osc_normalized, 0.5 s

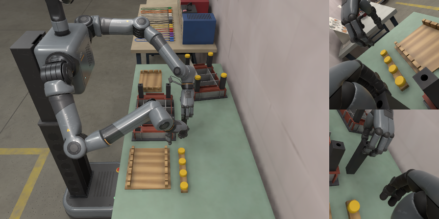R 550 -270 193, 0 0 -100, 76 64 0, 58, tips 17 9 124, 27 84 125, 6 84 124, -13 40 67. L 604 -69 164, 1 0 -100, -1 100 0, 24, tips 15 -26 123, 25 -65 125, 6 -67 125, -14 -59 121. Base. Camera 489 -1073 1044, 1 76 -64, 100 -2 -1

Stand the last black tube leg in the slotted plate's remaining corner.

[0.126, -0.487, -0.470, 0.000, 0.000, 0.000, -0.21, 0.000, 0.000, 0.000, 0.000, 0.000, 0.000, 0.000, 0.000, 0.000, 0.000, 0.000, 0.000, -0.252, 0.290, 0.440, 0.000, 0.000, 0.000, 0.82, 0.008, 0.002, 0.000, 0.000, 0.000, 0.000, 0.000, 0.007, -0.002, 0.000, 0.000, 0.000, 0.000, 0.000, 0.000]
